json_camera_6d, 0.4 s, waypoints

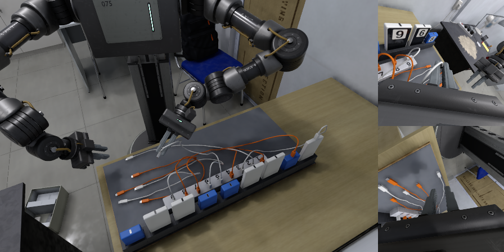R -303 96 817, 47 19 86, -36 -85 39, 20. L -86 76 717, -52 85 -13, -85 -52 -1, 7. Base. Camera 1529, -5 -67 -74
{"right": {"position": [-0.303, 0.096, 0.817], "rotation": [-0.803, 0.494, 0.332, -0.360, -0.848, 0.389], "gripper": 0.020}, "left": {"position": [-0.086, 0.076, 0.717], "rotation": [0.080, -0.104, -0.991, -0.853, -0.521, -0.014], "gripper": 0.007}, "base": [0.000, 0.000, 0.000]}

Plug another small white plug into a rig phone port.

{"right": {"position": [-0.280, 0.095, 0.850], "rotation": [-0.880, 0.471, 0.058, -0.378, -0.770, 0.514], "gripper": 0.020}, "left": {"position": [0.073, 0.050, 0.714], "rotation": [0.148, -0.078, -0.986, -0.979, -0.151, -0.135], "gripper": 0.000}, "base": [0.000, 0.000, 0.000]}
